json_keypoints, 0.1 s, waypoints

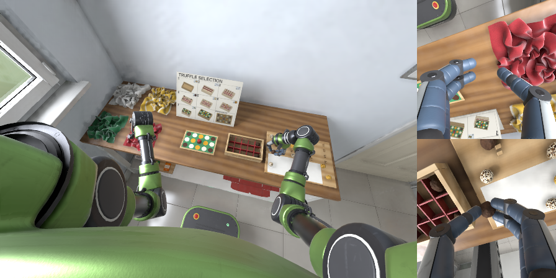R 561 -263 889, -1 -1 -100, -28 -96 1, 14, tips 0 -16 146, 12 15 146, -12 16 147. L 452 450 943, 0 0 -100, 39 92 0, 32, tips 0 25 145, 12 -24 146, -12 -24 147. Base. Camera 98 16 1709, 48 11 -87, 23 -97 0
{"right": {"points": [561.7, -261.0, 1009.3, 565.4, -246.3, 889.1, 556.0, -278.7, 889.6], "thumb": [0.0, -15.6, 145.6], "index": [11.5, 14.9, 146.2], "middle": [-11.5, 15.6, 146.6]}, "left": {"points": [452.0, 450.2, 1062.6, 462.0, 473.9, 942.6, 442.1, 426.5, 942.6], "thumb": [0.0, 25.0, 145.3], "index": [11.5, -23.6, 146.2], "middle": [-11.5, -23.7, 146.6]}, "base": [0.0, 0.0, 0.000]}

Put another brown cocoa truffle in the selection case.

{"right": {"points": [573.0, -150.9, 1009.6, 575.8, -141.4, 889.6, 570.0, -160.7, 889.6], "thumb": [0.0, -7.8, 143.2], "index": [11.5, 8.8, 144.2], "middle": [-11.5, 8.0, 143.9]}, "left": {"points": [452.2, 449.9, 1062.5, 462.3, 473.2, 942.5, 442.5, 426.0, 942.6], "thumb": [0.0, 24.2, 144.8], "index": [11.5, -23.0, 146.2], "middle": [-11.5, -24.1, 146.7]}, "base": [-0.5, 0.7, 0.000]}
